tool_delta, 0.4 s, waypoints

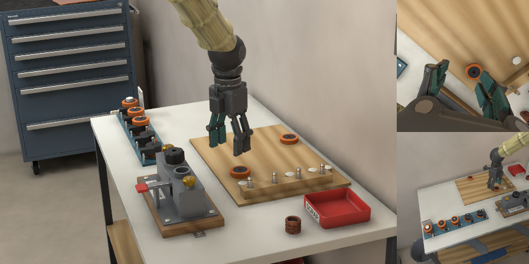R 42 603 1401, -1 100 0, 70 1 -72, 68. Camera 686, -2 38 93, 100 6 0

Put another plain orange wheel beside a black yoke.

R499533513499500495500
